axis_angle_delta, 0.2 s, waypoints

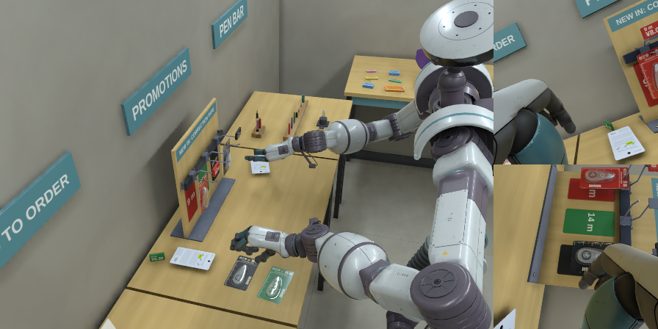R 701 -231 124, 74 -48 -47, 61 78 17, 71, tips 21 -4 154, 21 120 155, 9 54 93. L 576 374 170, 54 -12 -83, -84 -15 -53, 43, tips 21 -14 153, 21 -101 155, 9 -54 93. Base. Camera 247 1332 1183, 26 -79 -56, -96 -29 -4

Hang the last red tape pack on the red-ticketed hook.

right position: 1.6 -4.8 -1.8; rotation: 0.43 0.60 -0.68 18.5; thumb: 0.0 0.0 0.0; index: 0.0 0.0 0.0; middle: -0.1 0.0 0.0
left position: 0.0 0.0 -0.1; gripper: 4.4; thumb: 0.0 0.0 0.0; index: 0.0 0.0 0.0; middle: -0.1 0.0 0.0
